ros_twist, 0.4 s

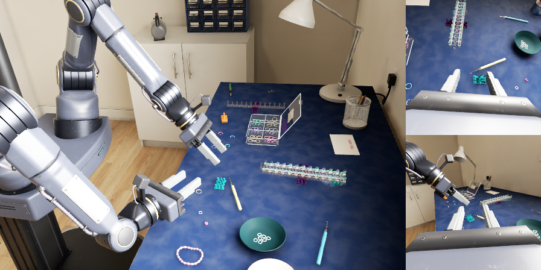R 534 -136 126, 46 89 -1, 89 -46 1, 40. L 573 39 89, 65 -9 -75, -10 -99 3, 58. Camera 762 -805 662, -23 83 -50, 97 23 -6

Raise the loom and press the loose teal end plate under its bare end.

right_twist: {linear: {x: 0.047, y: 0.017, z: -0.062}, angular: {x: 0.03, y: 0.00, z: 0.15}}
right_gripper: {position: 0.040}
left_twist: {linear: {x: 0.014, y: -0.059, z: -0.102}, angular: {x: 0.06, y: 0.12, z: 0.13}}
left_gripper: {position: 0.058}
